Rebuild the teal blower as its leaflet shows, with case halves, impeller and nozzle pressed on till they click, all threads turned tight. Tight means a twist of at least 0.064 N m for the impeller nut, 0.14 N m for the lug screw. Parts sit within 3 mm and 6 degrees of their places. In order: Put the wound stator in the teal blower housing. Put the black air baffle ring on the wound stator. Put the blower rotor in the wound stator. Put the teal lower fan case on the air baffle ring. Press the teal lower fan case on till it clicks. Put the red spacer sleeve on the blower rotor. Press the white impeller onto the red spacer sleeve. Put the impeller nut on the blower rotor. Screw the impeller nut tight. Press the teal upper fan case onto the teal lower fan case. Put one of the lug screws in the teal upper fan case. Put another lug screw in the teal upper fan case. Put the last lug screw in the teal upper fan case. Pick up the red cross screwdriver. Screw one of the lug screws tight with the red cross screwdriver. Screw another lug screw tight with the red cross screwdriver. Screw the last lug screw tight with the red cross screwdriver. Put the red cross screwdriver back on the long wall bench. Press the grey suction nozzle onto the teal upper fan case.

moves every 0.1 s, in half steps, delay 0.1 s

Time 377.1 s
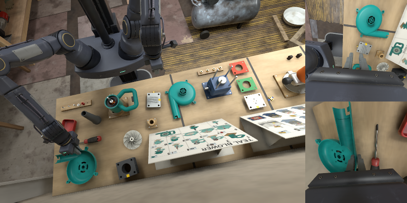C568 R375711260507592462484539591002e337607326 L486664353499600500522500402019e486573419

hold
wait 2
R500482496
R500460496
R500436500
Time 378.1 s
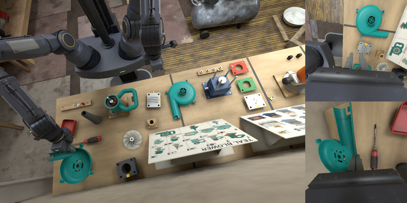C568 R376693263506592462484538591001e335598334 L486664353499600500522500402019e486573419

R534438570
R536446576
R538450578
R540452578
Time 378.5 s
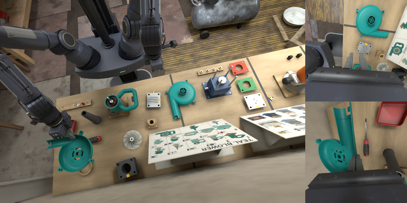C568 R384678279506592462484538591001e335586348 L486664353499600500522500402019e486573419

R540452580
R540458582
R542462586
R542470586
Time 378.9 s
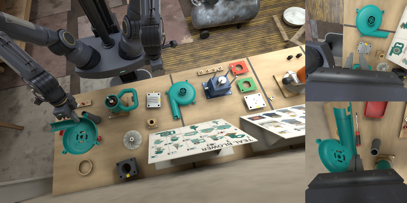C568 R393667297506592462484538591001e336578361 L486664353499600500522500402019e486573419

R544474588
R544480590
R544486592
R542490590
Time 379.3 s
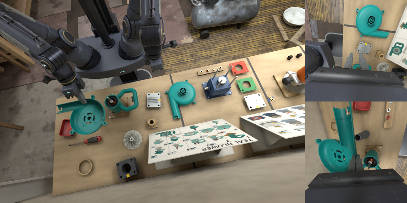C568 R402661317506592462484538591001e337574371 L486664353499600500522500402019e486573419

R544492590
R540498582
R534508566
R522520544
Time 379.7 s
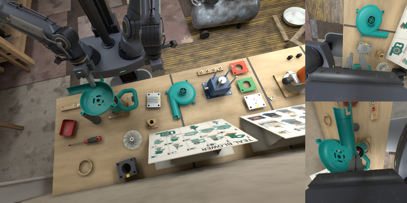C568 R412659337506592462484539591001e338573375 L486664353499600500522500402019e486573419

R514528524
R506522510
R502508500500498498500
hold
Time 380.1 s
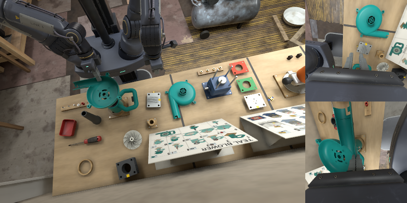C568 R415663345506592462484538591001e342573372 L486664353499600500522500402019e486573419

hold
R498502496
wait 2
R498512496
R498522496
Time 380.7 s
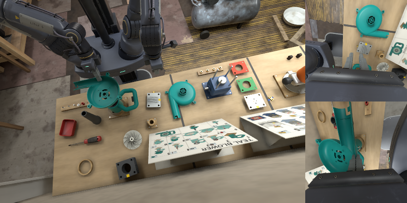C568 R415663345507592462483538591001e342573372 L486664353499600500522500402019e486573419

R498526496
R500524496498500500500
R498524496
R498528496
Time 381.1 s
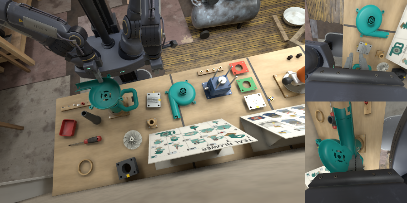C568 R415668345507592462483539591001e344573369 L486664353499600500522500402019e486573419

R498538496500500500500
R498544496
R498540496e534504476
R500530496
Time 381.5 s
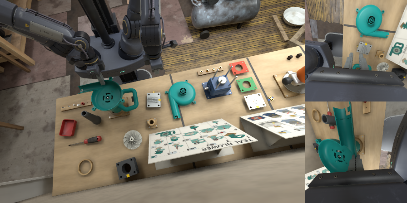C568 R415675345506592462483539591001e349574364 L486664353500600500522500402019e486573419

R500524496
R498520498
hold
hold
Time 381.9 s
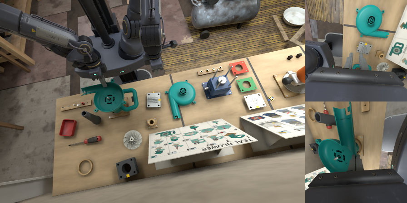C568 R415680345506592462483539591001e352575359 L486664353499600500522500402019e486573419

hold
R500506494
R500508494
R500510494
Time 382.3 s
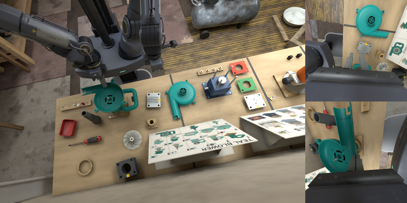C568 R415681345506592462483539591001e353575359 L486664353499600500522500402019e486573419

R500512496
R500514496
R498514496
hold
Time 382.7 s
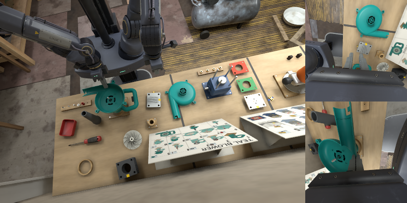C568 R415683345506592462483539591001e355576357 L486664353499600500522500402019e486573419

hold
hold
hold
R500504496500500500517
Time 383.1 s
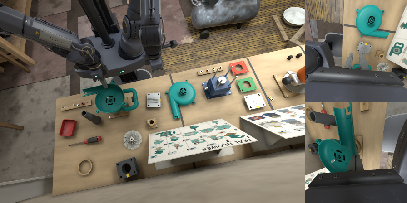C568 R415684345507592462483539591001e355576357 L486664353499600500522500402019e486573419

hold
hold
hold
hold
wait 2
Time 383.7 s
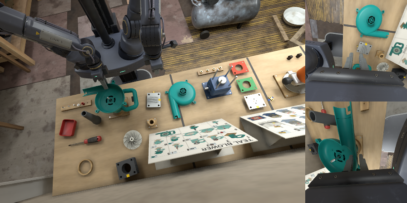C568 R416684345507592462483539591018e355576357 L486664353499600500522500402019e486573419

hold
R496486504
R496466508502500500515
R500456498510500502500
R504458478522500504500
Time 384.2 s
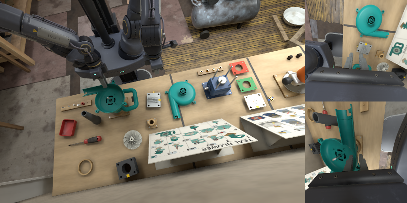C568 R415680346507592462483538591018e352575360 L486664353499600500522500402019e486573419

R512468448530500504500
R518480424534500506500
R522498420532500506500
R522512430528500504500
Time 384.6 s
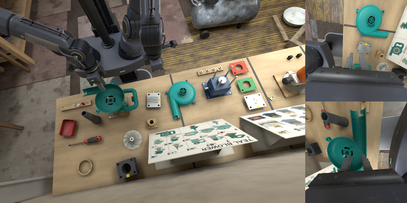C568 R418672337503598481483519597033e348578356 L486664353499600500522500402019e486573419

R518520452522500504500
R512528470516500504500
R506536484
R500540492
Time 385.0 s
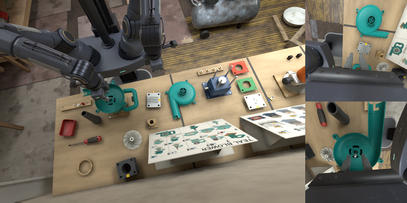C568 R422676326500600499482501598033e353585342 L486664353500600500522500402019e486573419

R498542498
R498540498
R500532496
R500522498
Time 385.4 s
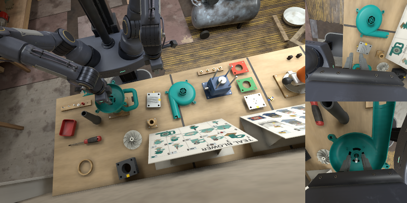C568 R422684325499600499482500598033e355588338 L486664353500600500522500402019e486573419

R498512498
hold
R498506496
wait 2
R498510496
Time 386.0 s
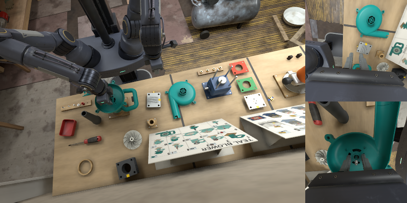C568 R422686325500600499482500598033e356589337 L486664353499600500522500402019e486573419

R498514496
R498520496
R498524496
R498528496
R498532496500500500500
R498536496
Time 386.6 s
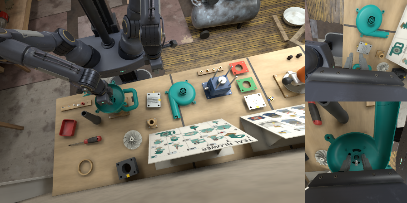C568 R422687325500600500482500598033e356589337 L486664353500600500522500402019e486573418

R498540496
hold
hold
R498520496
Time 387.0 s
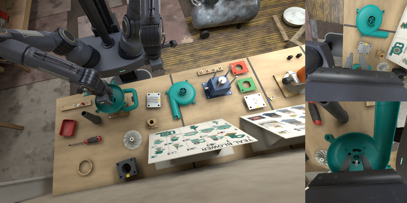C568 R422687325500600500482500598033e356589337 L486664353500600500522500402019e487573418

R498496496e500486516
R498468496
R496442498500500498493
R484438502
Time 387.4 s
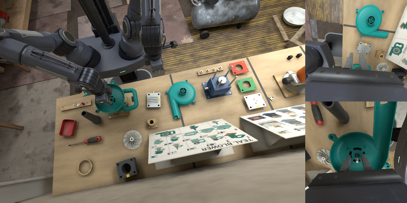C568 R422682325500600500482500598033e355589338 L486664353499600500522500402019e486573419

R466448504500500500500
R434472506
R404494510
R390506512
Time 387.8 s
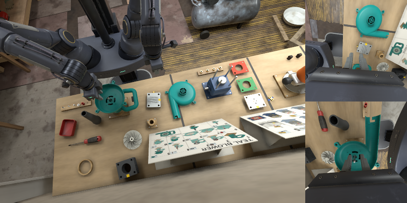C568 R412672327500600499482500598026e346583347 L486664353499600500522500402019e486573419

R390510514
R392512512
R390514512
R394522512
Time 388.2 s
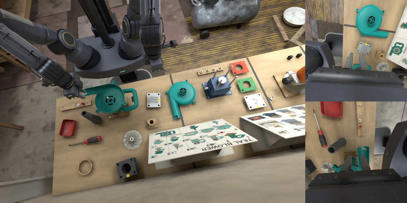C568 R388674330500600500482500598026e333578364 L486664353499600500522500402019e486573419

R400536510
R420564508
R442588504
R470592500
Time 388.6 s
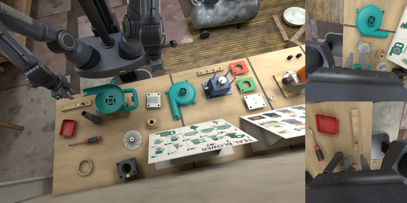C568 R368684333500600500482500598026e329576375 L486664353499600500522500402019e486573419

R488588498
R498570496
R500552496
R500528498
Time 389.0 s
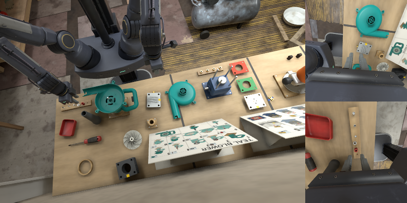C568 R366701334500600500482500598026e327582360 L486664353499600500522500402019e486573419

R500510498
hold
hold
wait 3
R498520496
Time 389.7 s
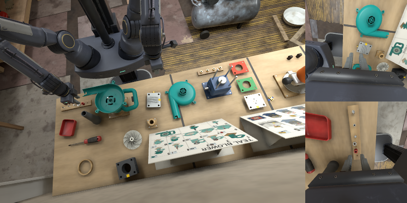C568 R366703334500600500482500598026e328583357 L486664353499600500522500402019e486573419

R498536494
R500546494e506510478
R498548494
R498542496
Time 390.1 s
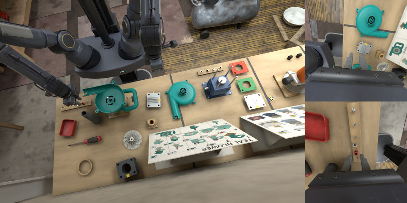C568 R366709333500600500482500598026e328587350 L486664353499600500522500402019e486573419

R500528496
R498516496
hold
hold
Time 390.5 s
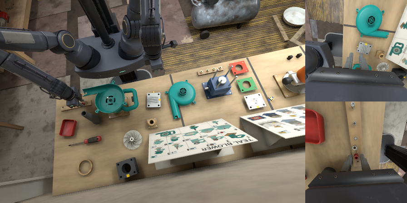C568 R365715333500600500482500598026e329591344 L486664353499600500522500402019e486573419

R500502496500500500474
hold
hold
hold
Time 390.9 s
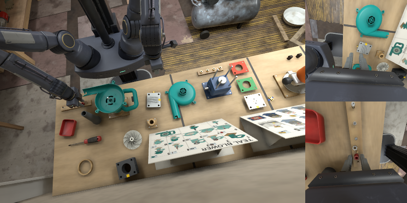C568 R365715333500600500482500598026e329591344 L486664353499600500522500402019e486573419

hold
hold
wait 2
R498480498
R498458496
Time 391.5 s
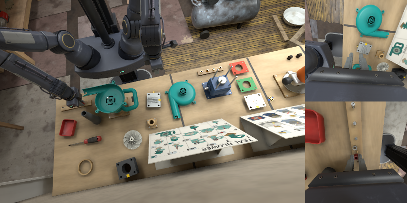C568 R365715333500600500482500598013e329591344 L486664353499600500522500402019e486573419

R500438496
R502426496
R508412494
R514404494
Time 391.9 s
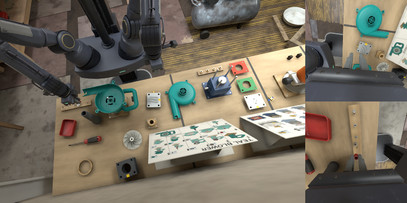C568 R366702333500600499482501598013e327583357 L486664353499600500522500402019e486573419

R526402494
R538404494
R552414490
R566426486
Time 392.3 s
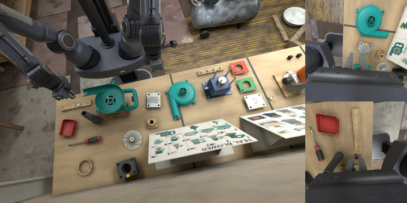C568 R371680333499600499482501598013e329576375 L486664353499600500522500402019e486573419

R580438484
R588454484
R598464482
R600476482
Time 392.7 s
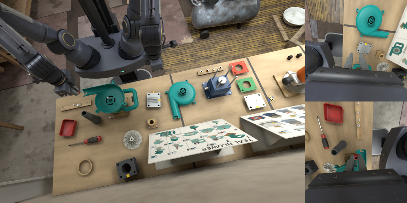C568 R388666330499600500482500598013e332576370 L486664353500600500522500402019e486573419

R600490482
R600502482
R592516484
R576526486
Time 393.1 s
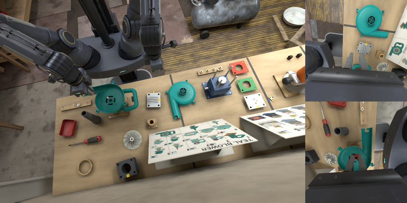C568 R410662327499600500482500598013e341580353 L486664353500600500522500402019e486573419

R550534490
R526534494
R510522496e514502496
R502510496
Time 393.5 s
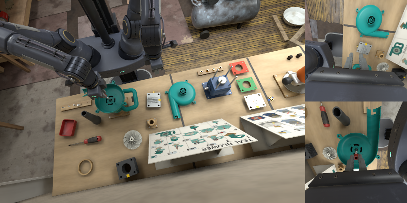C568 R422668326499600500482500598013e351584344 L486664353500600500522500402019e486573419

hold
hold
hold
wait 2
R498514498
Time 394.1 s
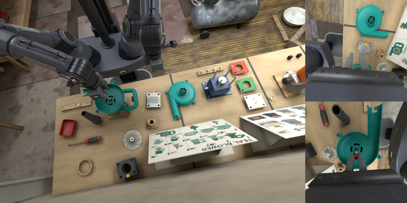C568 R422669325500600500482500598013e351585343 L486664353499600500522500402019e486573419

R496524500
R496526500
R498524498
R500524496
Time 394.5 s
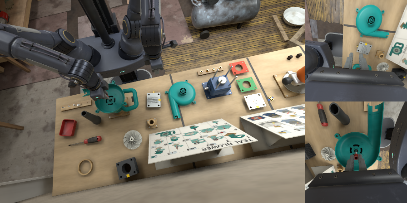C568 R422672326500600500482500598013e351586342 L486664353499600500522500402019e486573419

R498528496
R498536498
R498542498
R500538496
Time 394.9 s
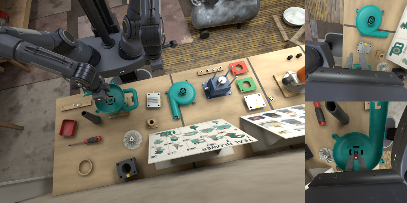C568 R422678326500600500482500598013e352588340 L486664353499600500522500402019e486573419

R500532498
R498524498
R498520496
hold
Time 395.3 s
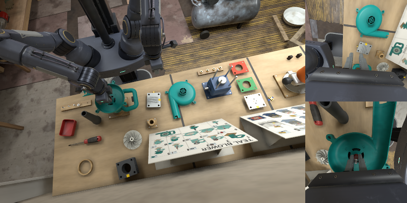C568 R422685326500600500482500598013e354589337 L486664353499600500522500402019e486573419

hold
hold
R498502498500500500510
R498502498500500500509
hold
